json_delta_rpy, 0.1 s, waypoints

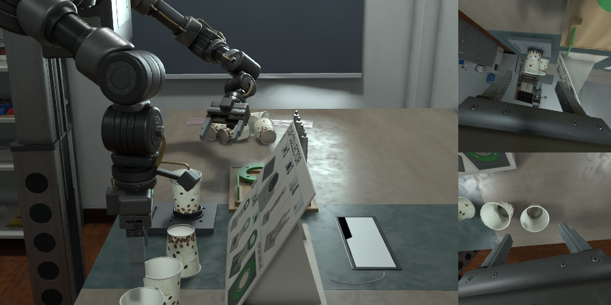R 238 -748 177, -1 0 -100, 6 -100 0, 90. L 380 -65 155, -34 -82 -46, 92 -39 1, 83. Base. Camera 352 -1556 625, 4 94 -33, 100 -4 -1

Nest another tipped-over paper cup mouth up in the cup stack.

{"right": {"position": {"x": 0.3, "y": -0.2, "z": -0.6}, "rotation": {"roll": 0.1, "pitch": 0.2, "yaw": 0.3}}, "left": {"position": {"x": 34.1, "y": 98.7, "z": 0.0}, "rotation": {"roll": 10.1, "pitch": -4.0, "yaw": 5.9}, "grip": 0.73}}
